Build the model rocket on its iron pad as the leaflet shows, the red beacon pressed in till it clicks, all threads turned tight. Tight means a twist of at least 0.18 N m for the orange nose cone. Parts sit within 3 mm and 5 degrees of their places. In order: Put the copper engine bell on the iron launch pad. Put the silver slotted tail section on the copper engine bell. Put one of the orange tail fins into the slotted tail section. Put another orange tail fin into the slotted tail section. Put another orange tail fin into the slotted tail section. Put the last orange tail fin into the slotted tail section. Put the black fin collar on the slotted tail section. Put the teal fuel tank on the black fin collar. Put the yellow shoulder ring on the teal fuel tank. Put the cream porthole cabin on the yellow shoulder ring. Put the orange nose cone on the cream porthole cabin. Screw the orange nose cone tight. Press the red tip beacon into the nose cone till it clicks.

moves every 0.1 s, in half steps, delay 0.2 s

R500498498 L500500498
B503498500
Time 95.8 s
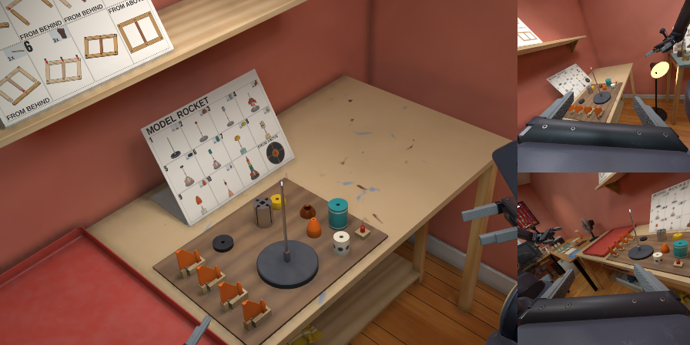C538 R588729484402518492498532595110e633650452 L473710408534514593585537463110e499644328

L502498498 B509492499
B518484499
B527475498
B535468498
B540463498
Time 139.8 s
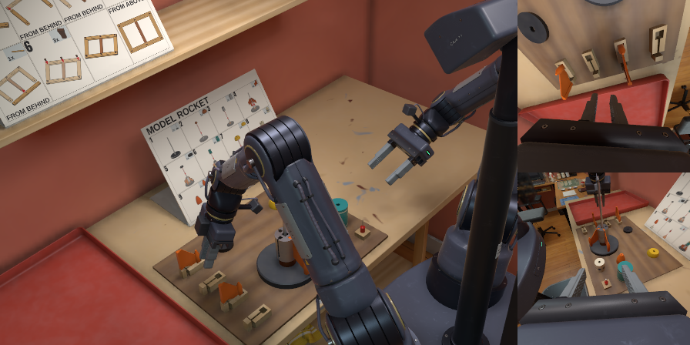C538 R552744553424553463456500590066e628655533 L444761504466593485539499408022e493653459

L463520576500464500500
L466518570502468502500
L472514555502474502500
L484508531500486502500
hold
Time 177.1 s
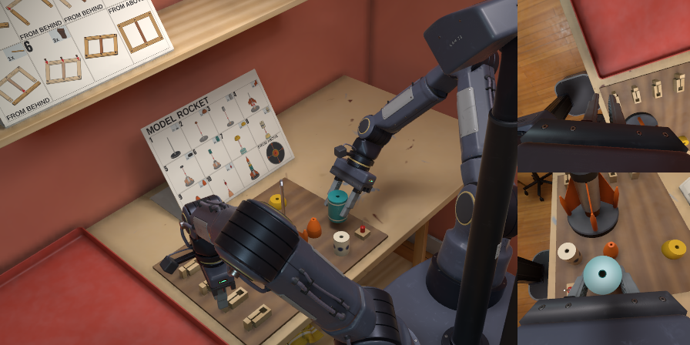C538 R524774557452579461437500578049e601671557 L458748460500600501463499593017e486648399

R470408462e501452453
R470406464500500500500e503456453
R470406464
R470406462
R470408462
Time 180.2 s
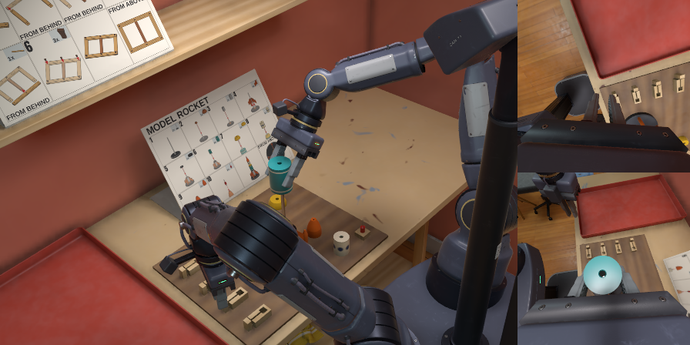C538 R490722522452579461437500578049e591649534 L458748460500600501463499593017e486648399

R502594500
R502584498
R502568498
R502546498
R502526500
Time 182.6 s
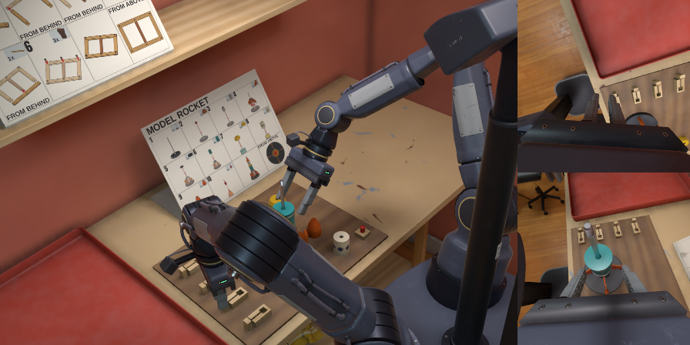C538 R496745532452579462438500579066e590657543 L458748460500600501463499593017e486648399

R493554588503504495500
R490554584503504495500
R490556584504504497503
R488556585504504497500
R486558585
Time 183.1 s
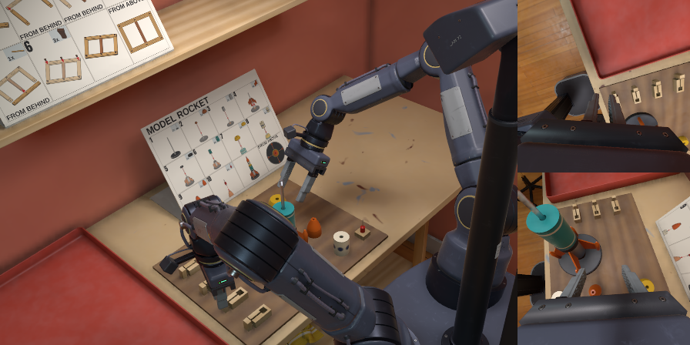C538 R496758556454582466441501581066e584667552 L458748460500600501463499593017e486648399

R486556581504502497500
R488554581504504497500
R489546572504504497500
R491540560
R495522531
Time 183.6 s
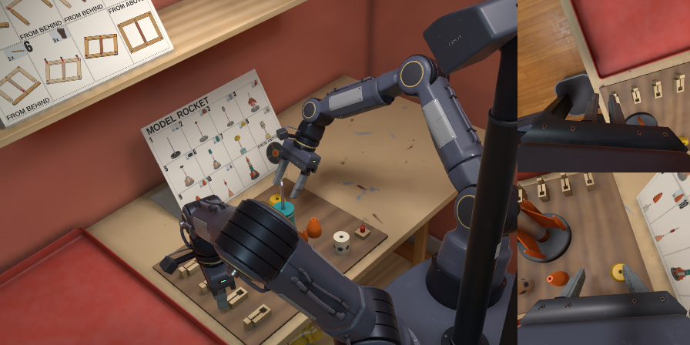C538 R492773579456584469443500582069e575684561 L458748460500600501463499593017e486648399

R499506508
hold
hold
hold
hold
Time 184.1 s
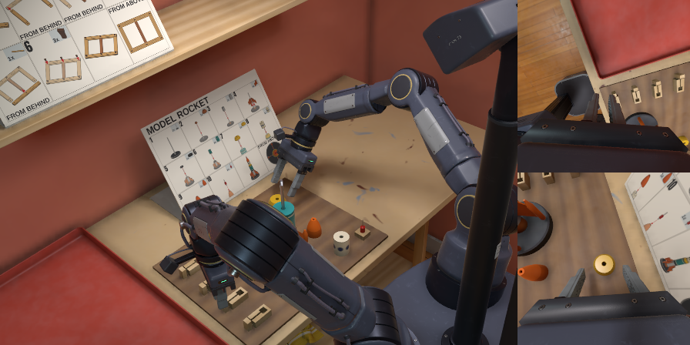C538 R491779587456585470444500583069e572692563 L458748460500600501463499593017e486648399

R489524492500502500500
R475548483500502500492
R475550481
R484530488e488528504
R493516493
hold
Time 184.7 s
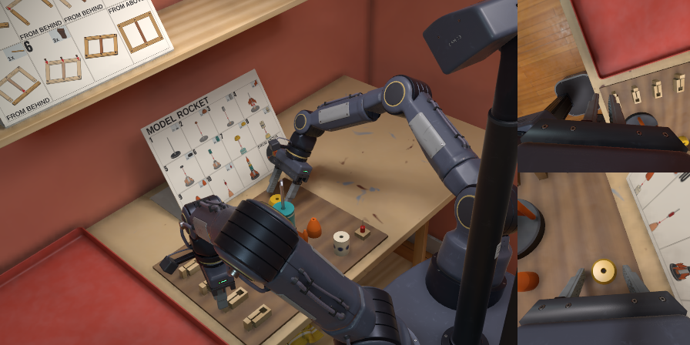C538 R486787585456585470445500583069e568697563 L458748460500600501463499593017e486648399

hold
R502498498500500500460
R502498498500500500460
R502498498500500500490
R502498500500500500490
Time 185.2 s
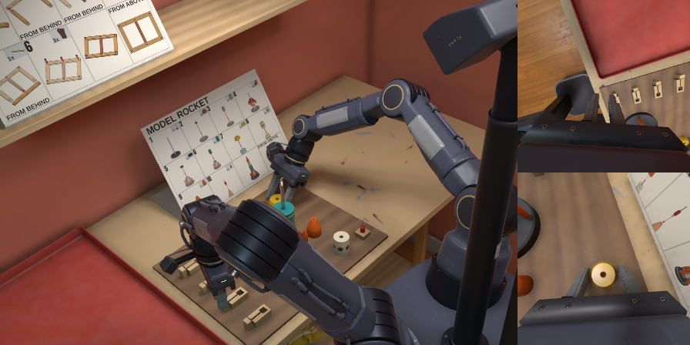C538 R485789584456585470445500583052e567699564 L458748460500600501463499593017e486648399

R502498500500500500490
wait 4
R503472495
R504442489
R509424468
R514422445500498500500
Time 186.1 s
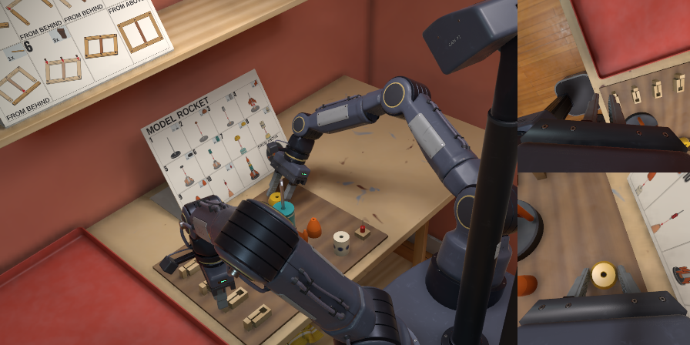C538 R486785583456585471445500583051e568697563 L458748461500600501463499593017e486648399

R517418435
R518418433
R518418433
R518418433
R519420435
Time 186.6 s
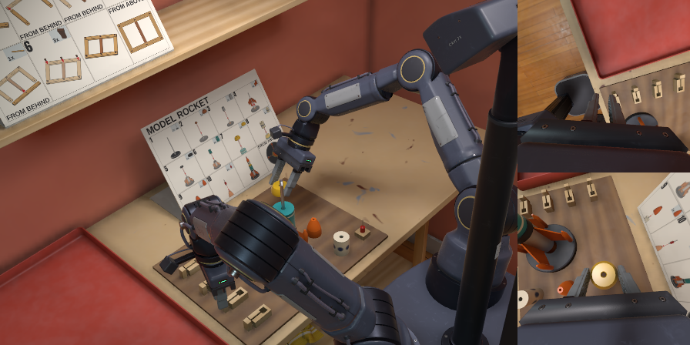C538 R489764569456585471444500583051e575677557 L458748460500600501463499593017e486648399

R518420433
R516422433e535448460
R517422435
R517420435
R518418433
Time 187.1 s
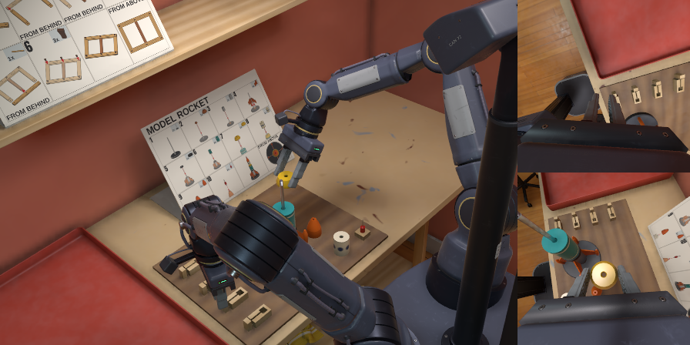C538 R494743551456585471444500583051e584659545 L458748460500600501463499593017e486648399

R518418433
R517420435
R516430441
R513442454
R508466473
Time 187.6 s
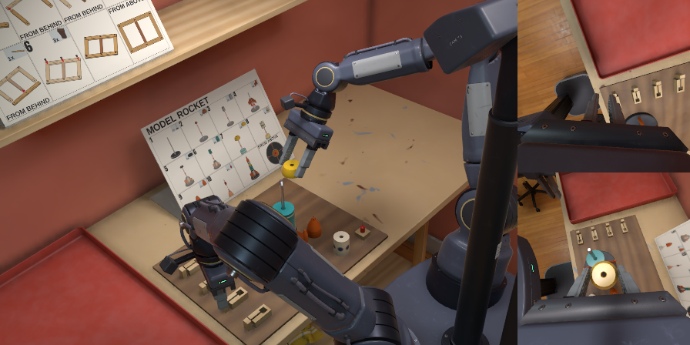C538 R498722534456585471444500583051e594647531 L458748460500600501463499593017e485648399

hold
hold
hold
R482500487
R464504473
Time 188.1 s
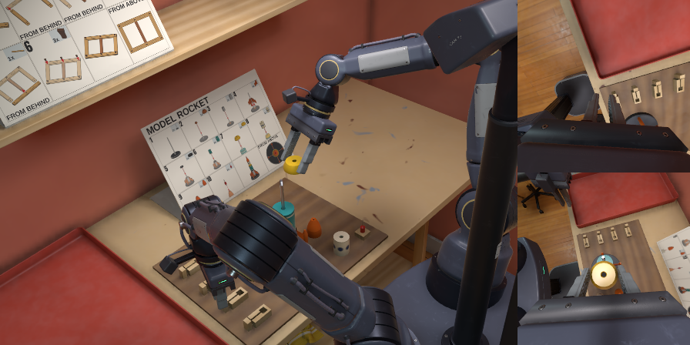C538 R499716529456585470444500583051e597645527 L458748460500600501463499593017e485648399

R463508471
R473508480500500502500
R486510490
R497512496
R502514500
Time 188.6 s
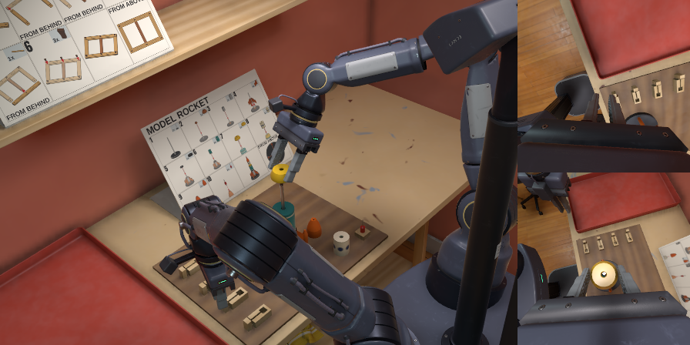C538 R491718524456585470444500583051e591646528 L458748460500600501463499593017e485648399

R504516499
R504520499
R502530500
R502550500
R502568500e481518525
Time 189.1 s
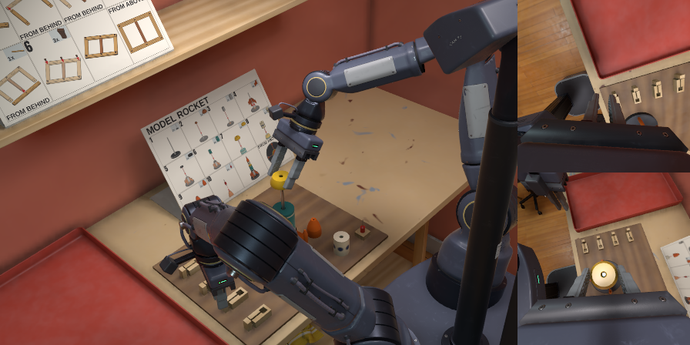C538 R491723523456585470444500583051e590647529 L458748460500600501463499593017e485648399

R502568500
R504558499
R504536499
R502522500
R502510500
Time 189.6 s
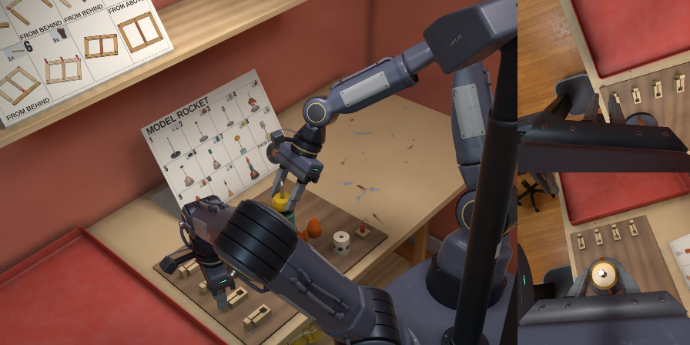C538 R491739523456585470444500583051e585651534 L458748460500600501463499593017e486648399

hold
hold
R502500500500500500515
hold
hold
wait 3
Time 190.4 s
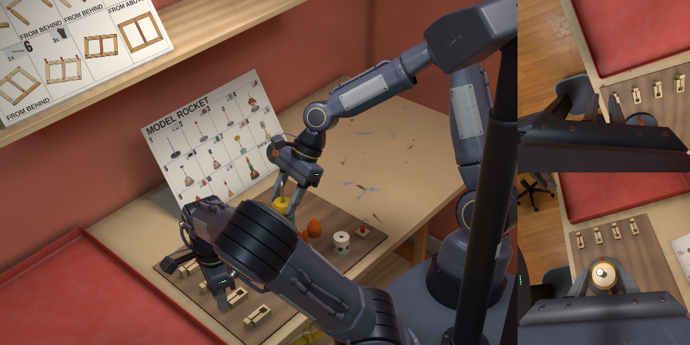C538 R491741523456585470444500583051e584651535 L458748460500600501463499593017e486648399

hold
hold
R515474508
R531452516
R548456523502494498500
R556484524503486495497
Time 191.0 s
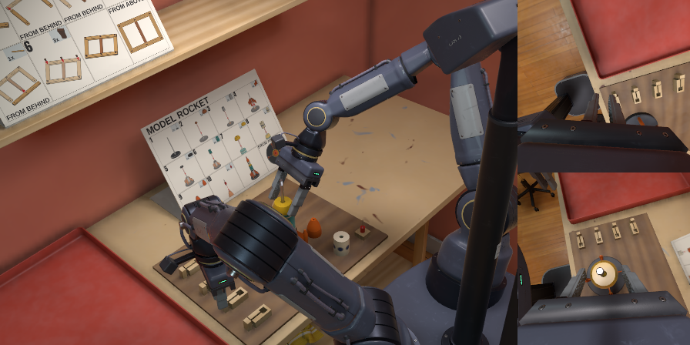C538 R492740524456585470444500583066e585651535 L458748460500600501463499593017e486648399

R556528522505478493500
R555566518505470493500
R557586516507468493500
R555586514509470493500e489528538
R557584514509470493500
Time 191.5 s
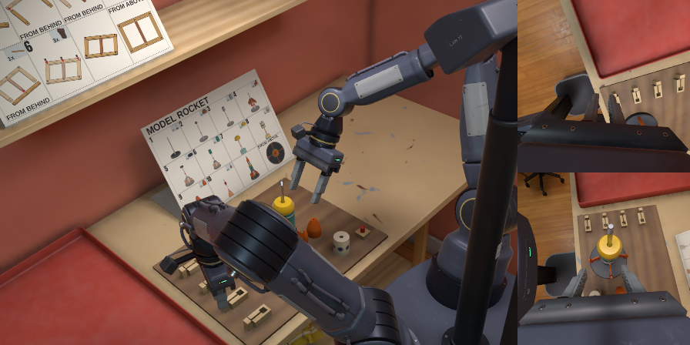C538 R505741530464587467432500573063e593650535 L458748460500600501463499593017e485648399

R557584516509468493496
R555584516509468493500
R553582516509470495500
R549572515509474495500
R540558512508480497500
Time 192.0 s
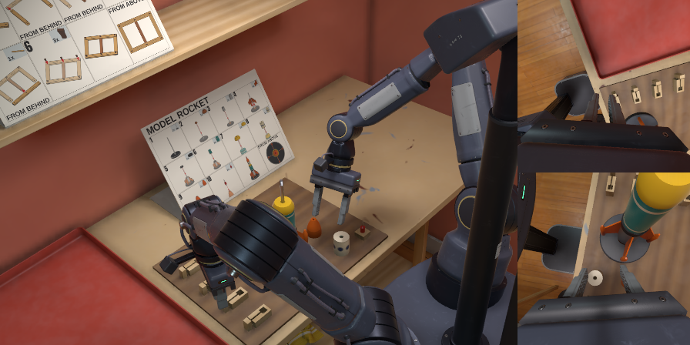C538 R520764534480592466413500550059e589658545 L458748460500600501463499593017e485648399

R523532505506488499500
R508508501502496500500
hold
hold
hold
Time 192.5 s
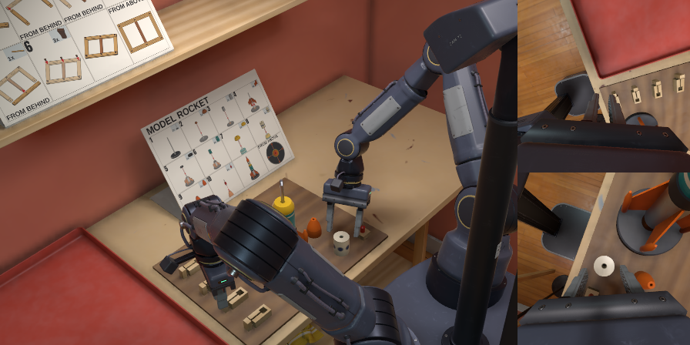C538 R528777537488594468407500536059e587663549 L458748460500600501463499593017e486648399

hold
R497528490
R493554481500500500490
R493554481
R496536488e478526513
R499518494e491514507
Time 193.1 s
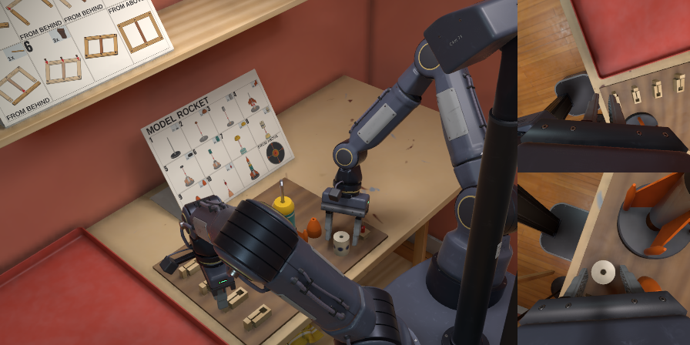C538 R527784535488594468407500536059e583666551 L458748460500600501463499593017e485648399

Re496506503
hold
R502498498502500500460
R502498498500500500460
R502498500500500500490
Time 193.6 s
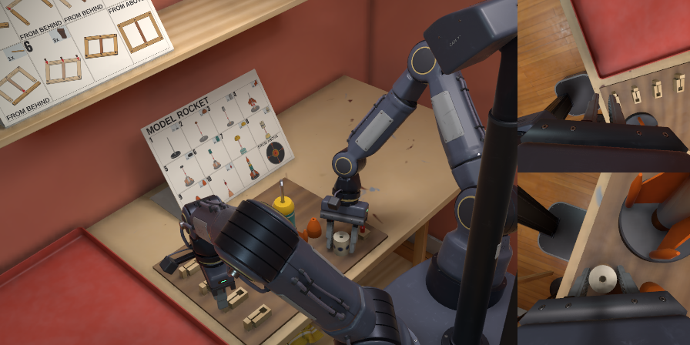C538 R526788534488594468407500536043e580670553 L458748460500600501463499593017e486648399

R502498500500500500490
R502498500500500500490
hold
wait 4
R500472498
R497444496
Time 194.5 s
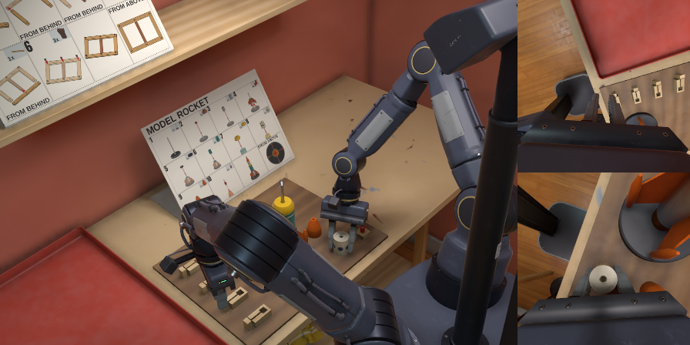C538 R526788534488594468407500536039e580669553 L458748460500600501463499593017e486648399

R489422496500504500500
R479410493500508500500e529456465
R471404494500510500500
R469402495500510500500
R465402493498512500500
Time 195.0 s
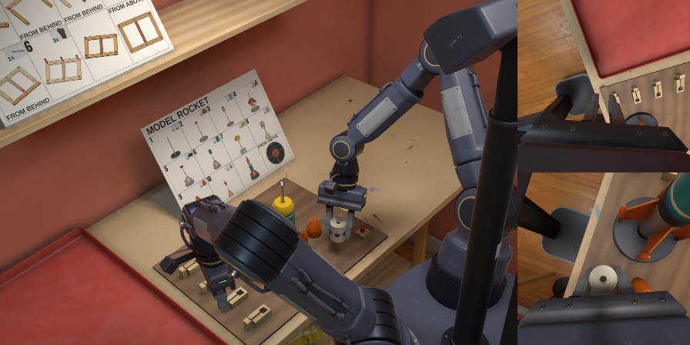C538 R524773533487594469408500539039e585661546 L458748460500600501463499593017e486648399

R462408491498514500500
R458408492500514500500
R456406490500514500500
R454408491500514500500
R454412491500516500500
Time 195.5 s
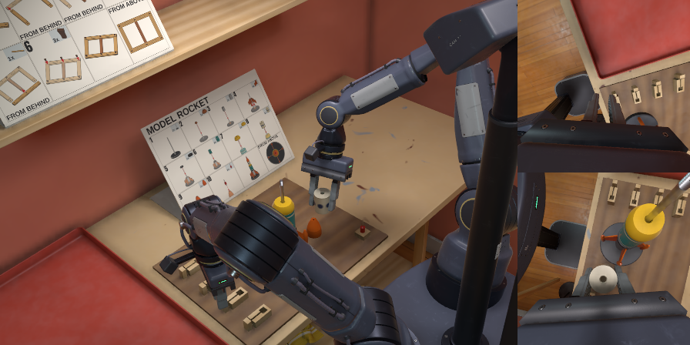C538 R514747531483594470413500549039e589651536 L458748460500600501463499593017e486648399

R452410491500516500500e492492487
R452412491500516502500
R458424492500514502500
R469438493500512500500
R483464496
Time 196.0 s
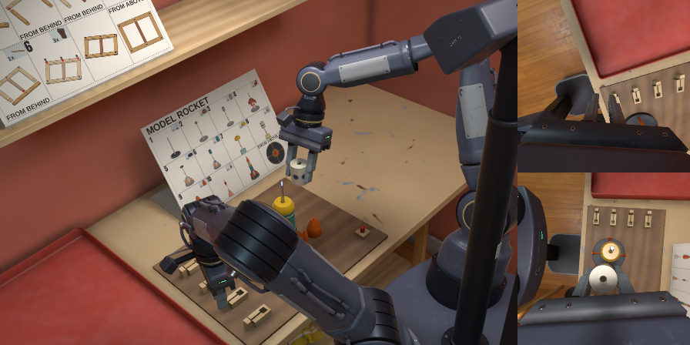C538 R501723529479594473421500561039e587648531 L458748460500600501463499593017e486648399

R496488499
hold
hold
hold
hold
R502500500
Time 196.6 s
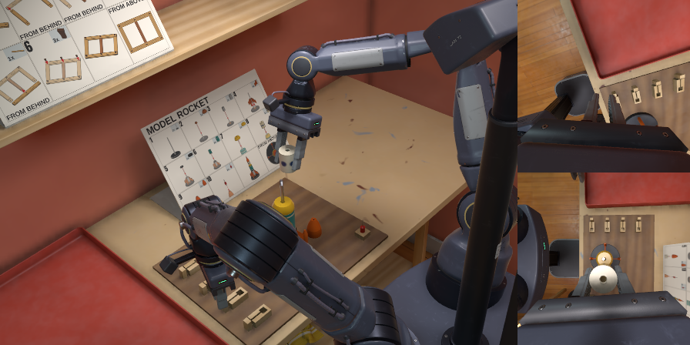C538 R496715528478594474424500565039e585648529 L458748460500600501463499593017e486648399

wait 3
R487502482
R475506465
R477510469500500502500
R490512485
R499514496
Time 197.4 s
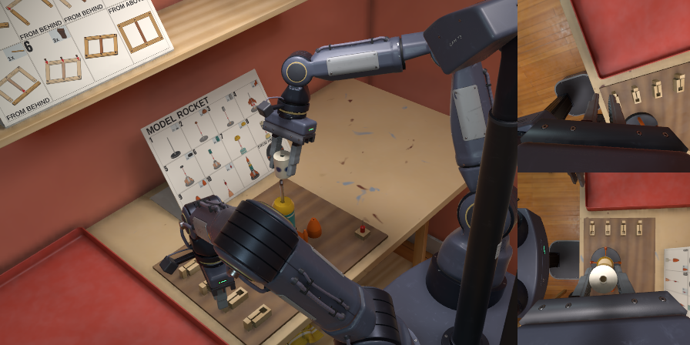C538 R492716524478594474424500565039e582648529 L458748460500600501463499593017e486648399

R502512500
R502514500
R502516500
R502532500
R504548499
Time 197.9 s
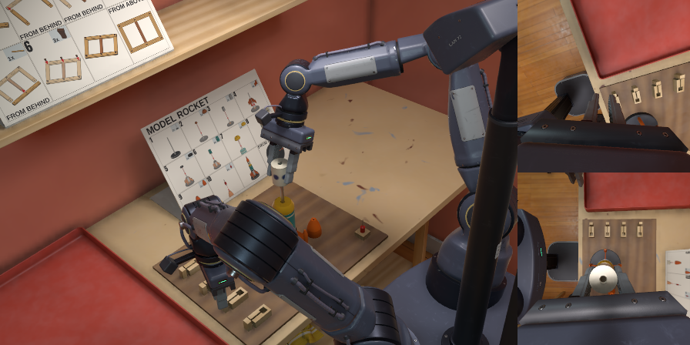C538 R491720523477594474424500566039e581648529 L458748460500600501463499593017e486648399

R504554499
R502550500
R502538500
R502526500
hold
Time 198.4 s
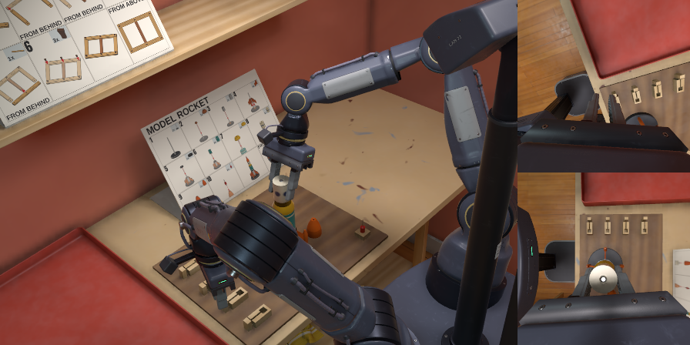C538 R491733523477594474424500566039e578650531 L458748460500600501463499593017e486648399

hold
R502500500
hold
R502500500500500500515
hold
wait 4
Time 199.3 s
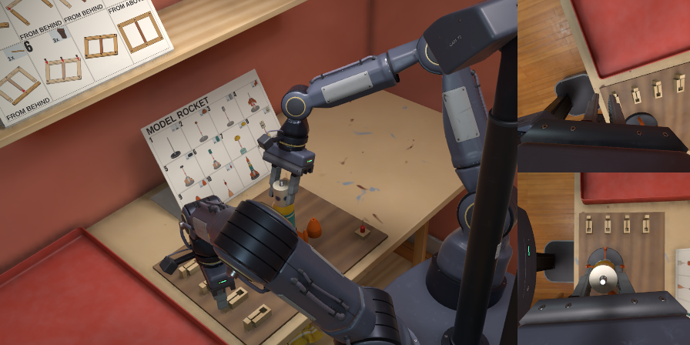C538 R491735523477594474424500566039e577651532 L458748460500600501463499593017e486648399

hold
hold
R511466506
R521440517
R536460527504490497500e529494504
R549504531507478493500
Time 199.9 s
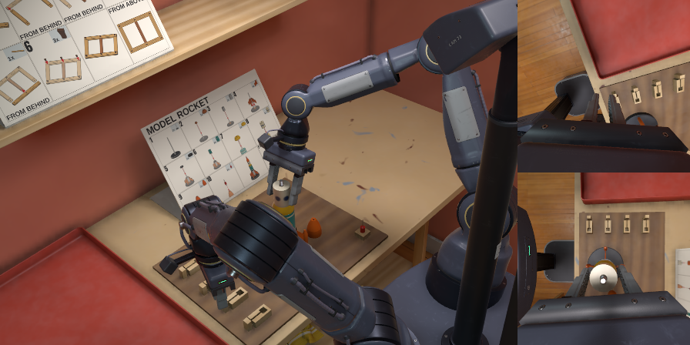C538 R492733524477594474425500566054e579650531 L458748460500600501463499593017e486648399

R555548530511472490500
R557578528515468490500
R553592529515466492500
R549594533517466493500
R542594538517464493500
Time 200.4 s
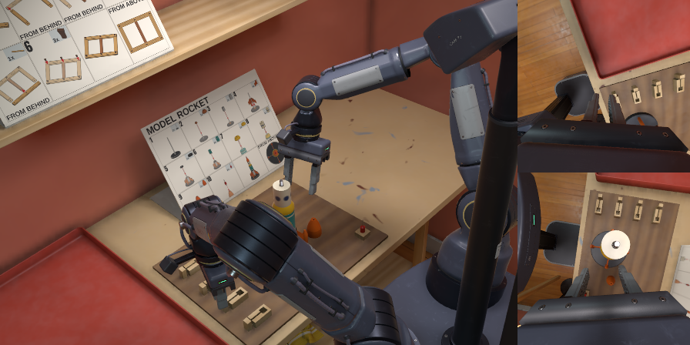C538 R504737531488597478413500550054e583651534 L458748460500600501463499593017e485648399

R531592542517466493503
R516594550518466495500e463540534
R502586556518468497500
R494578557516470498500
R487562548512476500500
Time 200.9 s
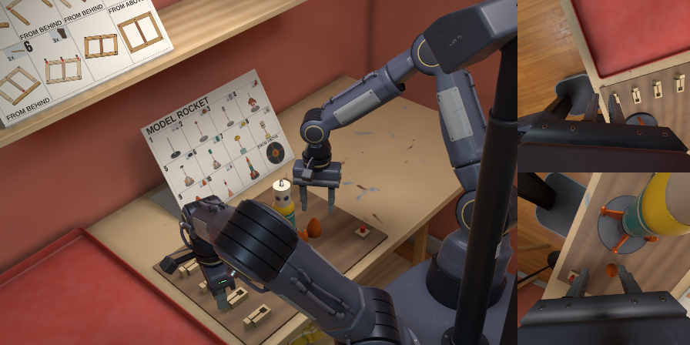C538 R513763542499600491402500519054e576658540 L458748460500600501463499593017e486648399

R490534528508488501500
R498510510
hold
hold
hold
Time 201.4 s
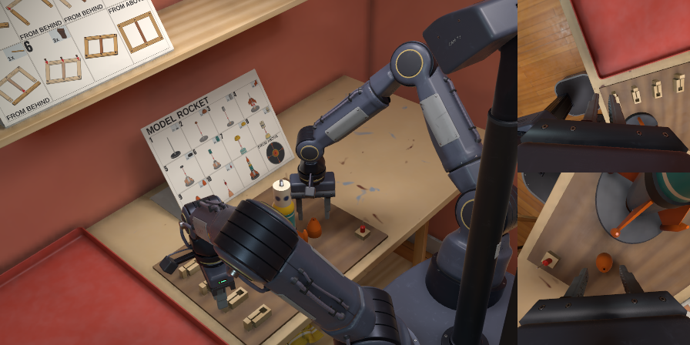C538 R511776553500600500400500502057e569666545 L458748460500600501463499593017e486648399

hold
hold
R502496498
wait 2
R500500500
hold
R502508500
